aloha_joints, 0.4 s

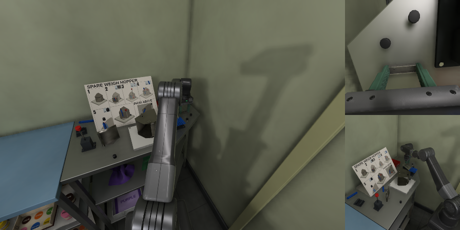R joints 18 66 32 0 82 -29, 728 -288 15, 0 1 -100, -19 98 1, 56. Torso joints 423. Base. Camera -81 -20 601, 79 -17 -59, -21 -98 0
[0.318, 1.160, 0.554, 0.005, 1.429, -0.508, 0.51, 0.423, 0.000, 0.000, 0.000]

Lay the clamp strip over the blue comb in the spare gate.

[0.316, 1.121, 0.547, 0.005, 1.475, -0.506, 0.41, 0.424, 0.000, 0.000, 0.000]
